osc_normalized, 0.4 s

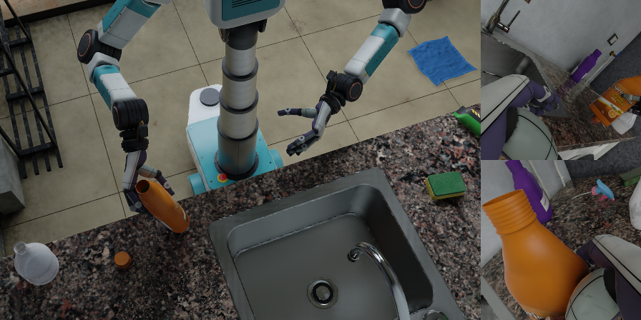R 482 -395 1092, 72 48 -51, 42 -88 -24, 54, tips 14 12 123, 20 81 123, 3 82 123, -13 80 119, -28 76 107. L 367 -4 1032, -19 -96 -18, -98 20 0, 93, tips 15 10 122, 21 -104 119, 4 -105 123, -13 -106 120, -28 -101 99. Camera 1021 -416 2249, -44 19 -88, 35 94 2

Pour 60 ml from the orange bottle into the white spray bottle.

[0.196, -0.394, -0.028, 0.204, 0.089, -0.391, 0.17, 0.000, 0.000, 0.000, 0.000, 0.000, 0.000, 0.000, 0.000, 0.000, 0.000, 0.000, 0.000, 0.000, 0.000, 0.000, -0.314, 0.176, -0.016, -0.049, 0.011, 0.112, -1.00, 0.000, 0.000, 0.000, 0.000, 0.000, 0.000, 0.000, 0.000, 0.000, 0.000, 0.000, 0.000, 0.000, 0.000, 0.000]
